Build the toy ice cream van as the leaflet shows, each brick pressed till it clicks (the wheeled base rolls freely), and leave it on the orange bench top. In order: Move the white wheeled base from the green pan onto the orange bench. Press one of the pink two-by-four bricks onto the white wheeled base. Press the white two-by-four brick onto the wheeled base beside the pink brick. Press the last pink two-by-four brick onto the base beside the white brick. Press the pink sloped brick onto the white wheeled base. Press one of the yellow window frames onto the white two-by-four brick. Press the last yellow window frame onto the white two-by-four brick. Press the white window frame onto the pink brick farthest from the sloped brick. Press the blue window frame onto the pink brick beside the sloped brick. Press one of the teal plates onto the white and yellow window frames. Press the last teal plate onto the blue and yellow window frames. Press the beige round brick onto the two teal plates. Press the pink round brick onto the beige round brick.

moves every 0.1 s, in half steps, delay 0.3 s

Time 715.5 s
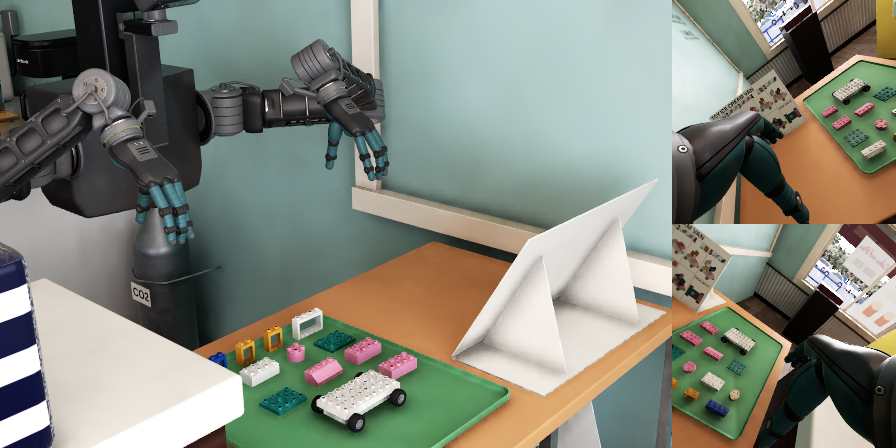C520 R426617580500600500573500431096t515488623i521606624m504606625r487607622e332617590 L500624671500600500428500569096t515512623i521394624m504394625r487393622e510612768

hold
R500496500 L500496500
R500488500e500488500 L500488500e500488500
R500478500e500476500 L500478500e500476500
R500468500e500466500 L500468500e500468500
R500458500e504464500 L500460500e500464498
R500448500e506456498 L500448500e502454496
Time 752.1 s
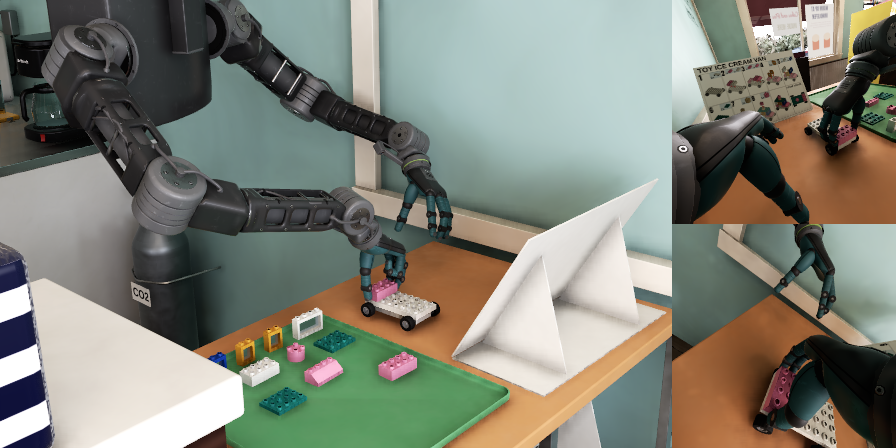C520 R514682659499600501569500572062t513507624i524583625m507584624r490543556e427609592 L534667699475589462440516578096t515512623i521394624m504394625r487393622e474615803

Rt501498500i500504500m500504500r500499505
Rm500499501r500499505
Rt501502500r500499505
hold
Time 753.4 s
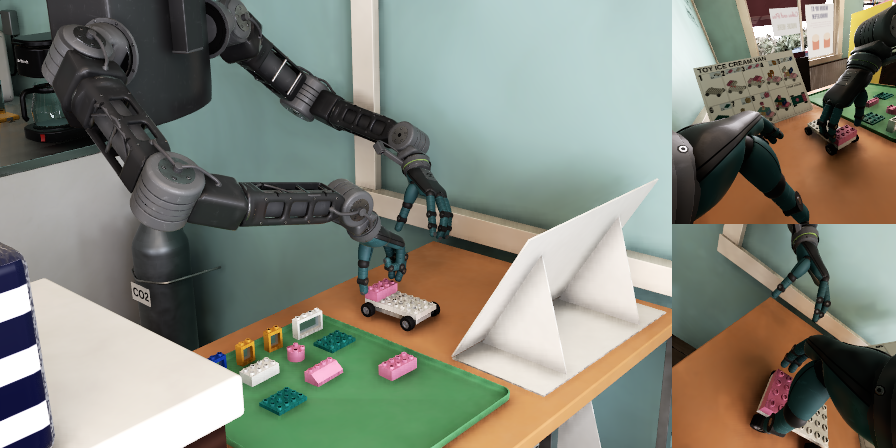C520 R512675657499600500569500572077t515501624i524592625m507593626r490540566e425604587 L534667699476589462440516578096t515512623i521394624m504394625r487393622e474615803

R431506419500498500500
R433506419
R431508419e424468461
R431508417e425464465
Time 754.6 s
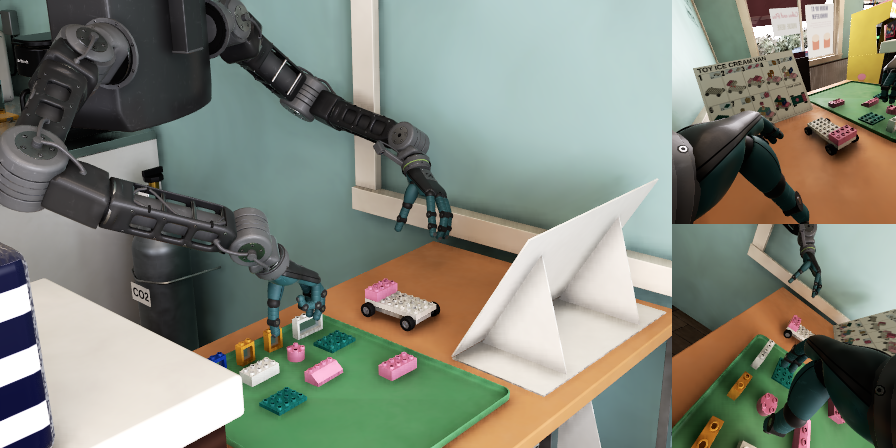C520 R470676606500600500568500573077t515501624i524592625m507593626r490540566e377585565 L534667699475589462440516578096t515512623i521394624m504394625r487393622e474615803

R477502471
R489502488
R494502494
hold
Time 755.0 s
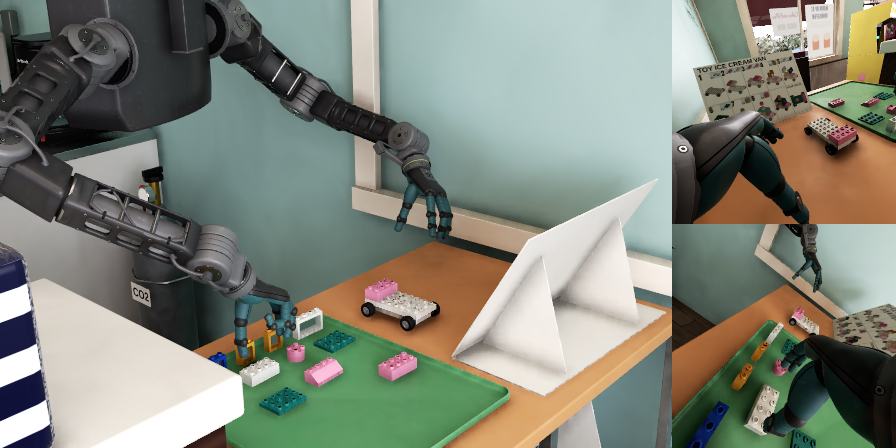C520 R460676594500600500568500573077t515501624i524592625m507593626r490540566e370581565 L534667699475589462440516578096t515512623i521394624m504394625r487393622e474615803

hold
hold
R498512500
R494526498
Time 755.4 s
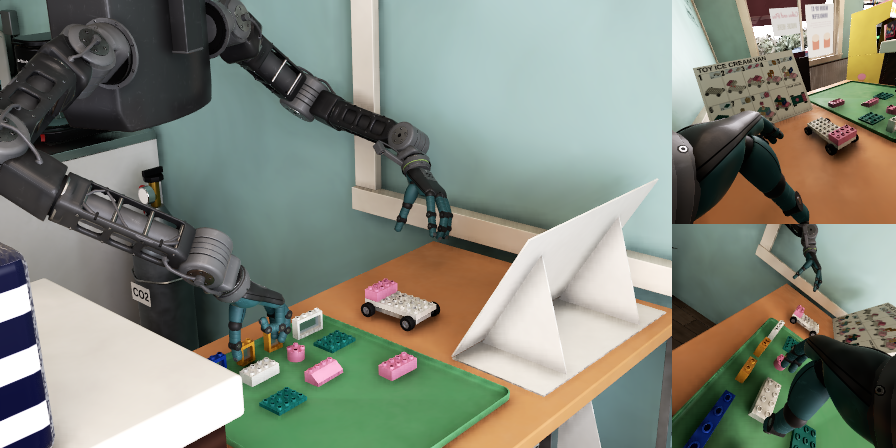C520 R459677593500600500568500573077t515501624i524592625m507593626r490540566e369581565 L534667699475589462440516578096t515512623i521394624m504394625r487393622e474615803

R494542498
R498552500
R500546502
R500532500498500498500
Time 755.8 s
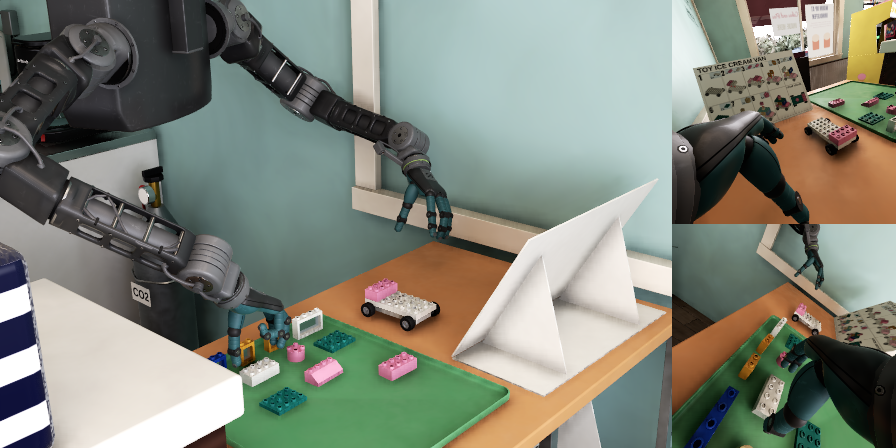C520 R458682592500600500568500573077t515501624i524592625m507593626r490540566e370583565 L534667699475589462440516578096t515512623i521394624m504394625r487393622e474615803

R500516498
hold
R500500500
hold
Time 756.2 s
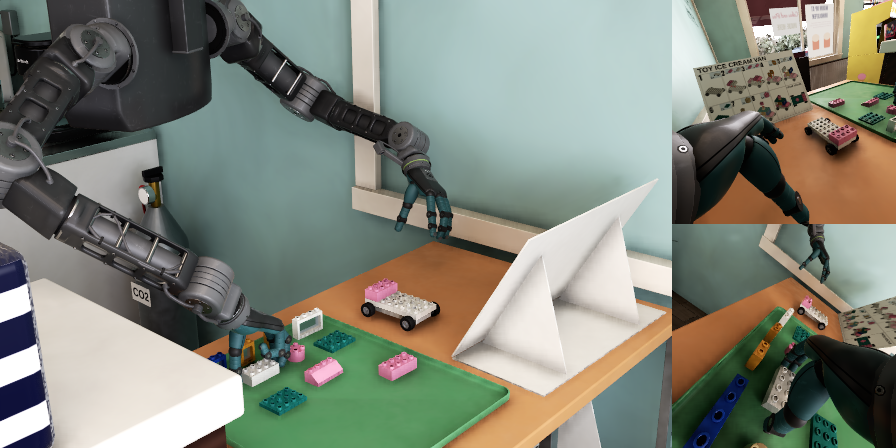C520 R458689592500600500568500573077t515501624i524592625m507593626r490540566e372587566 L534667699475589462440516578096t515512623i521394624m504394625r487393622e474615803

Rt500507501i500495500m500495500
hold
Rt500506500i500495500m500495500
Ri500495500m500495500
Rt500503500i500495500m500495500
Rt500504500i500495500m500495500
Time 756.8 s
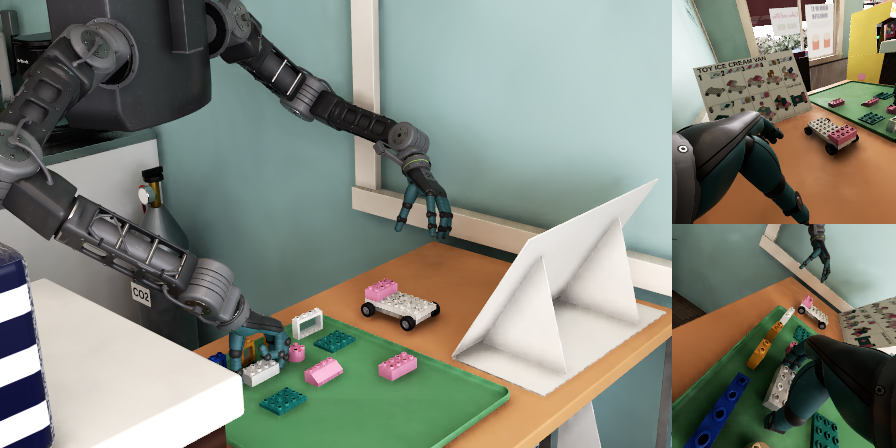C520 R458689592500600500568500573067t515507625i524588625m507588626r490540566e372587566 L534667699475589462440516578096t515512623i521394624m504394625r487393622e474615803

Rt499500500i499500500m500500499
Rt500515499i499493500m500493499r500500499
Rt502531495i499486499m499486497r500500497
Rt503541490i499480497m499480495
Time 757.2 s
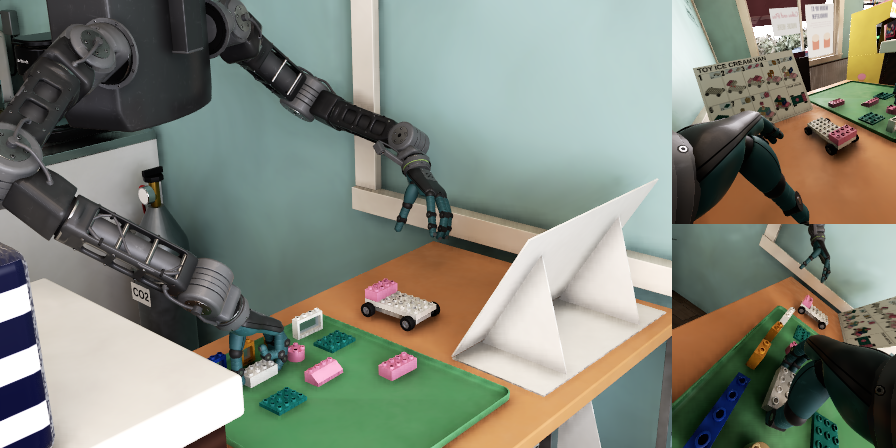C520 R458689592500600500568500573061t515508625i524584625m507584626r490540566e372587566 L534667699475589462440516578096t515512623i521394624m504394625r487393622e474615803

Rr500500497
Rt503541489i498477496m500478494r500500497
R500498500
R500486500r500500497
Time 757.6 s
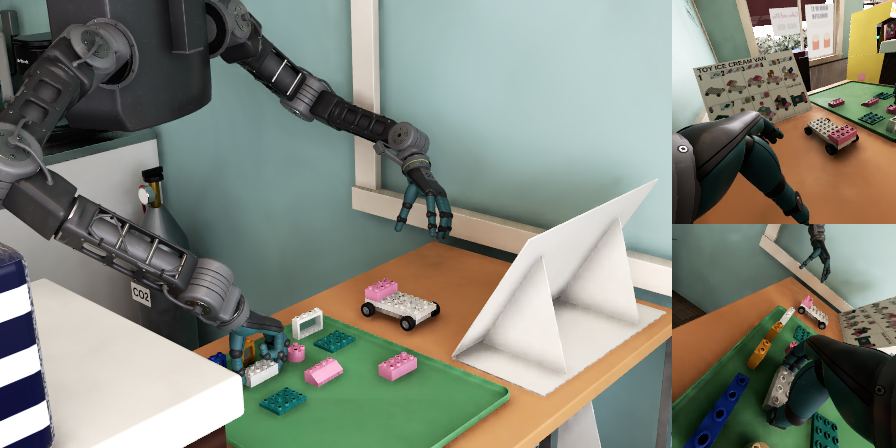C520 R458689592500600500568500573057t515511624i524583625m506583625r490540563e372587566 L534667699475589462440516578096t515512623i521394624m504394625r487393622e474615803

R502472500
R504446504m499478495r500501497
R512430510
R535440533e512486494
